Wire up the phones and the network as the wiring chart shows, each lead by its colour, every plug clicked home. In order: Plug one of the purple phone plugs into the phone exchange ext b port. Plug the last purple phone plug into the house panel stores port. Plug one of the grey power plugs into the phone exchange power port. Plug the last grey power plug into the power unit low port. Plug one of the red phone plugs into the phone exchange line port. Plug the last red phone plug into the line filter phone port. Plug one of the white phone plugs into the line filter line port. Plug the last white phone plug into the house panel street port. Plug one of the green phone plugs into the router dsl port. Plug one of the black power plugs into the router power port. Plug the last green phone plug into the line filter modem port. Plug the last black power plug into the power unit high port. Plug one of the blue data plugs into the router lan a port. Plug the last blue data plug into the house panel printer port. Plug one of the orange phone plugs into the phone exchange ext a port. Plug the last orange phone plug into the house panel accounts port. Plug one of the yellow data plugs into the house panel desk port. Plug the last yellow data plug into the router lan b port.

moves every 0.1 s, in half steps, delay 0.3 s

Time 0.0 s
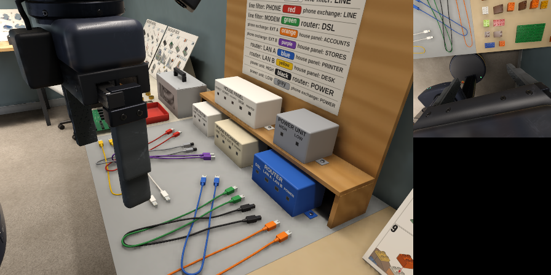C528 R477535306500600500562500421110e400454328

hold
B502504496
B507515487
B514529475
B520540465
B524547458
B524548456
B524546457
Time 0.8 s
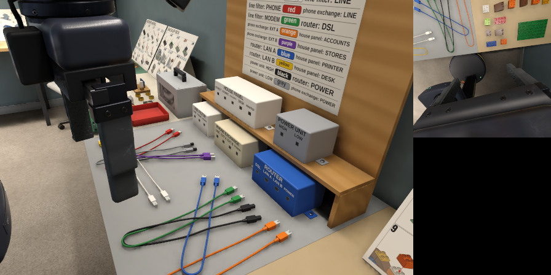C528 R474535309500600500557500418110e399454333

B520538465
B514528475
B507515487
hold
hold
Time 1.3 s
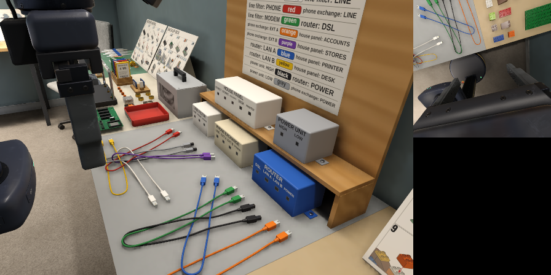C528 R467535321500600500545500411110e395454356

hold
hold
hold
R500504500
R500514500e500514500
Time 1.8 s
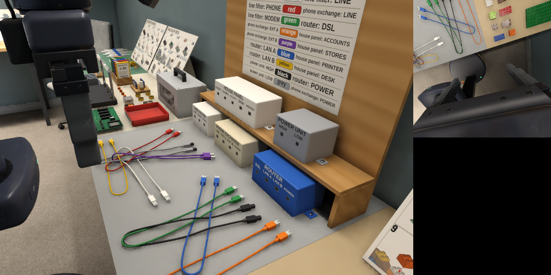C528 R466535321500600500543500410110e395454359

R500528500e500530500
R498538500e500540500
R498548500e500542500
R500550500e502542498
R500544502e502542500
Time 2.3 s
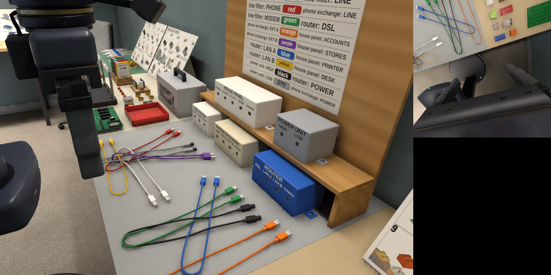C528 R466541321500600500544500410110e395460359

R500538502e500540500
R500538500e500540500
R500542500e500542500
R498540500e500542500
R498542500e500542500
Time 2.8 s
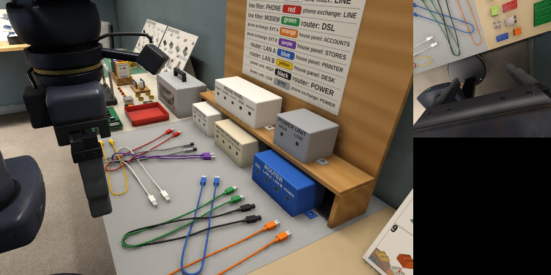C528 R466552321500600500544500410110e396469359

R500540500e500542500
R500542500e500542500
R500538500e500540500
R500538500e500540500
R500536502e498540502
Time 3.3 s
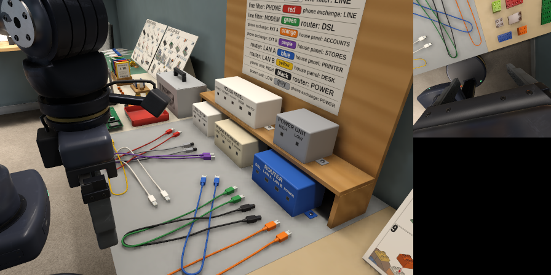C528 R466565321500600500544500410110e396483359

R500528502e496540501
R498514500e498526502
hold
R500500500
hold
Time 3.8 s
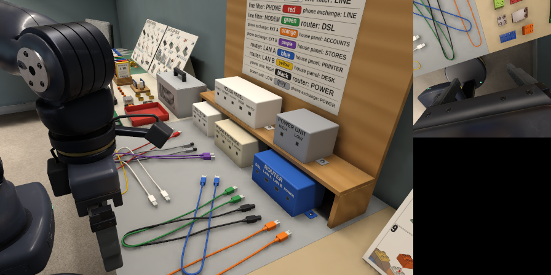C528 R466573321500600500544500410110e395493359

hold
hold
E504500
E513499
E519499
E516499
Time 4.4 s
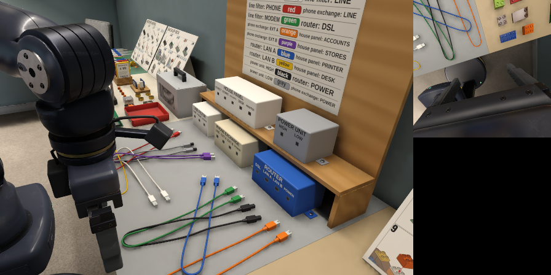C528 R466573321500600500544500410110e395493359

hold
hold
hold
hold
hold
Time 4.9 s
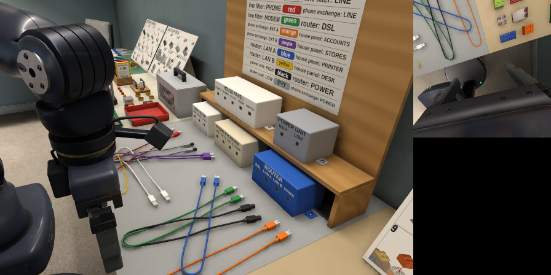C528 R466573321500600500544500410110e395493359

hold
R501498519499498502500
R504494541499496502500
R508490565497494503500
R508488584496494505500
R510488593498492506500
R513488598498492506500
R512486600498492506500
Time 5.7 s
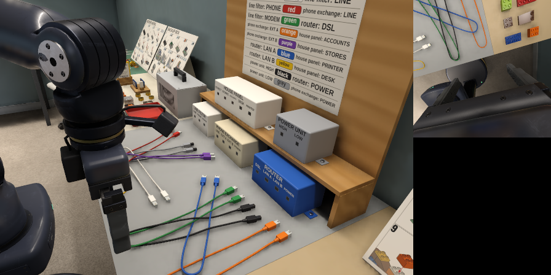C528 R467572332498600498547499412110e393492363

R512486600498492506500
R512488600498492506500
R512488600498492506500
R510488599499492504500
R512488602498490506500
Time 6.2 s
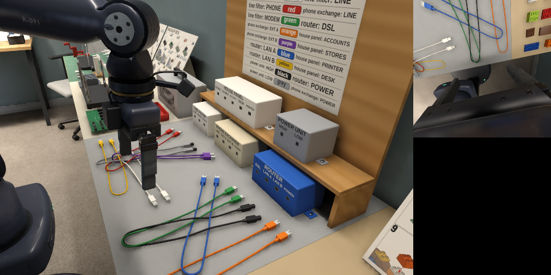C528 R470569356493600495552500415110e393492367

R510486599496490505500
R513488598496492505500
R512488600498492506500
R511488597498492506500
R510488593499492504500
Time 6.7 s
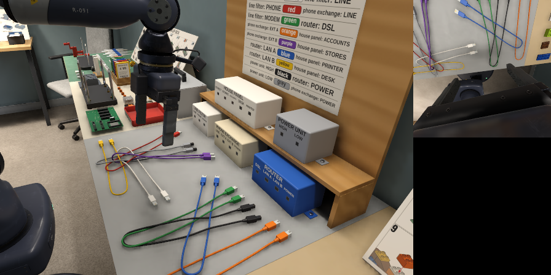C528 R473565386489599490560499420110e401494375

R510490586499492504500
R508492565499494504500
R504494541
R502496521
R500498506500500500500
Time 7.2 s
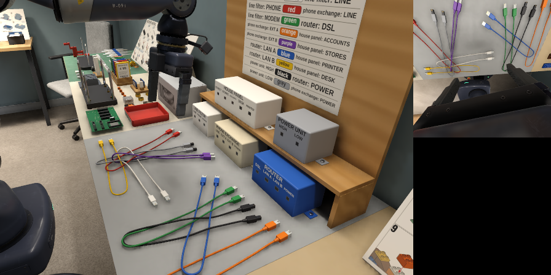C528 R476562410485598487566500425110e409497383

hold
R499500498
hold
R506498502504500495500
R515496506510500488500
R524494511516502482500
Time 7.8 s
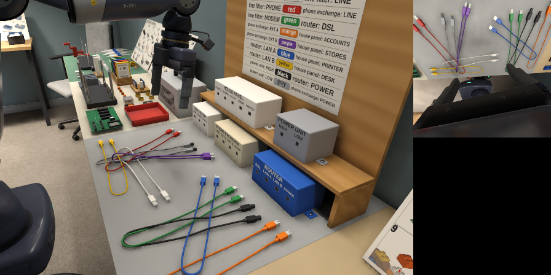C528 R477561416484598486567500425110e411499386

R533494516521502477500
R536494519523502473500
R538492520523502471500
R538490520525502472500
R538490520525502472500
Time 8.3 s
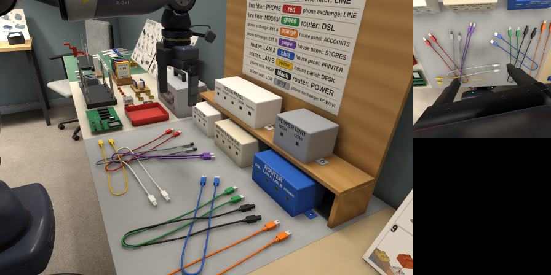C528 R484560420502600501565500424110e408497383

R538488520523502471500
R537488522523502471500
R538488520523502471500
R538488520523502471500
R536488519523502471500
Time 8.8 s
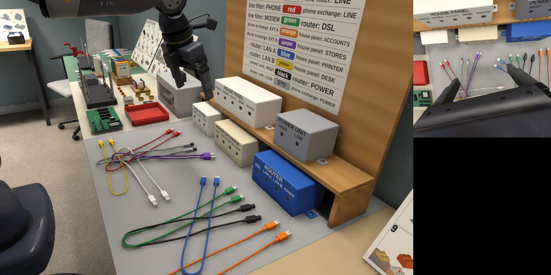C528 R494558425525594521564500423110e403495380

R532488518521502473500
R524490511516502480500
R515492506510502486500
R508496502
R502498501502500499500
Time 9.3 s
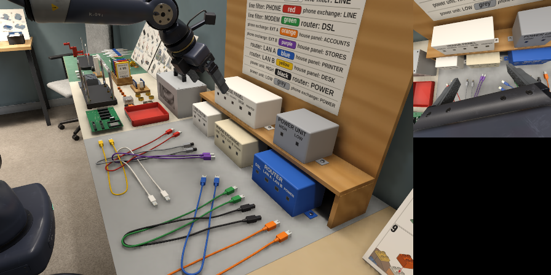C528 R503555430548579538563500422110e399493378

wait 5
R499498498
hold
hold
hold
R498516501498506501492
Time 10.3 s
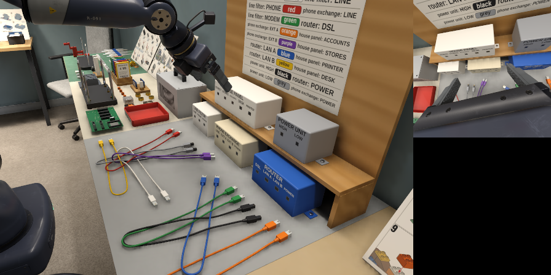C528 R505554431551576541562500422110e399493377

R499538504496512505476
R498560508493520510500
R497578510492526514472
R496588513492528514500
R496592513491530516472
R494592513493530517500
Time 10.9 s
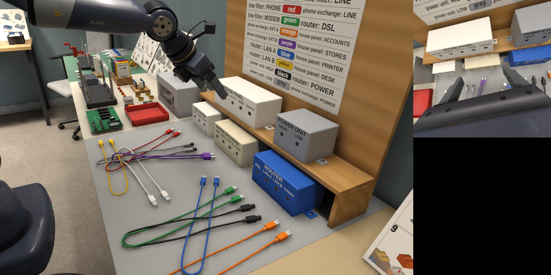C528 R504564432551580532553500415082e403495381

R494592513495532517473
R494590513495530517500
R494586513495528515483
R495570511498522512500
R494550507500516508500
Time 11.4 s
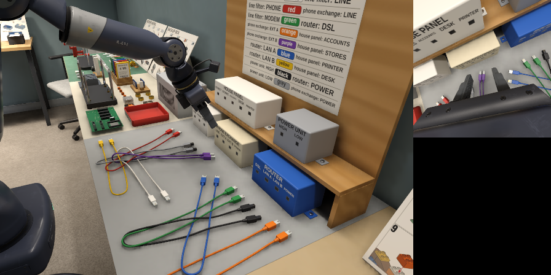C528 R504587436545588514529500404042e412500389

R498524501
R498508499499502502500
hold
hold
R498500499496502499500
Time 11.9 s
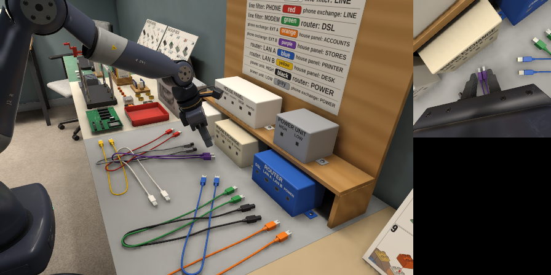C528 R503604439537593504512500401025e421506397

R498506501488504498496
R497514503480508498500
R497518503473512498493
R495518503471512498500
R495520503471510498500
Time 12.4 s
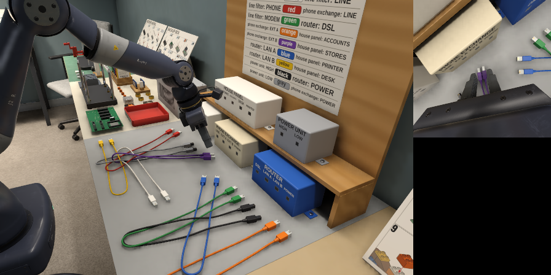C528 R502605439537593500510496401024e421507399

R496524501480508498500
R498526499487506500500
R498524499
R498520499498500499500
hold
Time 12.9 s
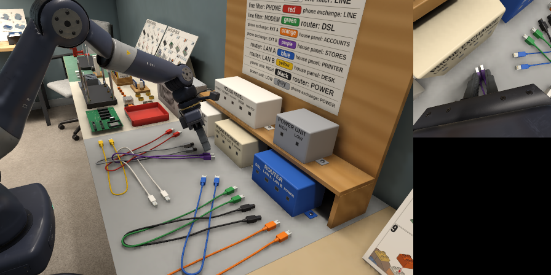C528 R502610440538589474500472404017e425515409

R498516493
R497516489
R498516485
R498516485
R498516485
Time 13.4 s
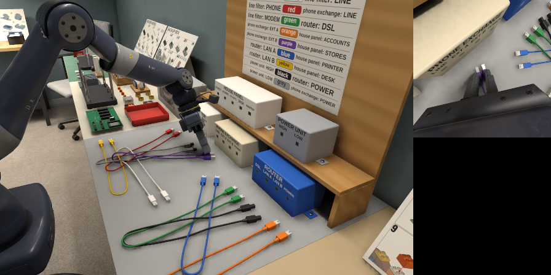C528 R502613441538588472499470405017e426517411

R497518480
R498518479
R499520477
R498522479
R498522479
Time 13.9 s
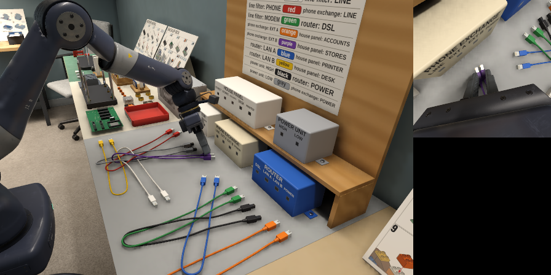C528 R502613439539588473499471404018e426516410

R497522476
hold
R499524483494502505482
hold
hold
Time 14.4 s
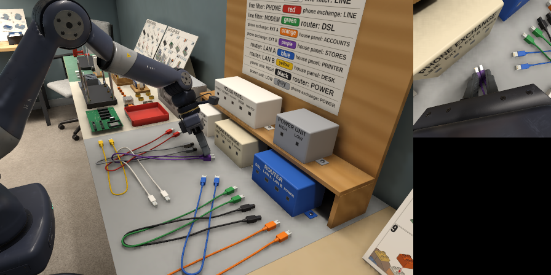C528 R502613438539588474499472404018e425515409

hold
hold
hold
R500516487499500502500
R499514489504500501500
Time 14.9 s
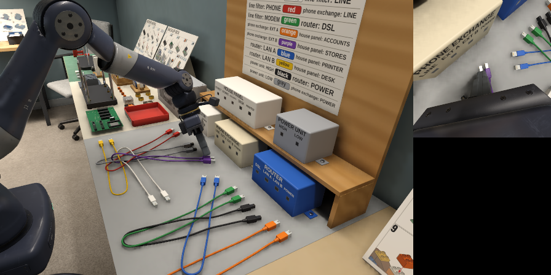C528 R501613437538588472499470404000e426516409

R499512489506500502500
R500512492508500502500
R500510494508498502500
R499508496506498502500
R499506496506498502500
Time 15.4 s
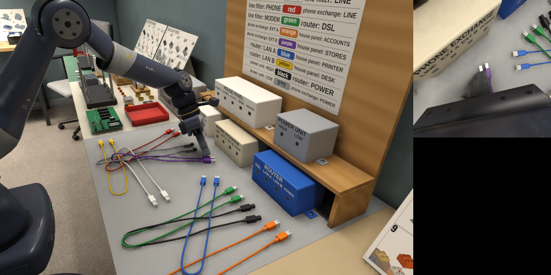C528 R501613437538590477499475403000e425514407

R499504498506498500500
R495504503506496500500
R491504508506494502500
R487504509506494502500
R485504508508494502500
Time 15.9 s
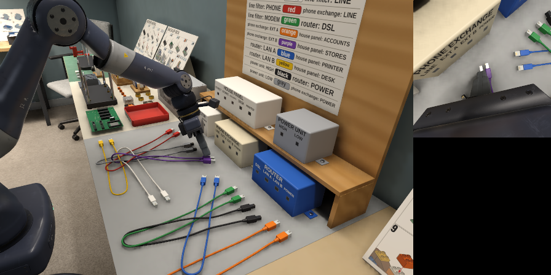C528 R501613438539591484502481402000e424513405

R486504511508492502500
R488500511506492500500
R489498509506494500500
R489494507506494500500
R496480501504496501500
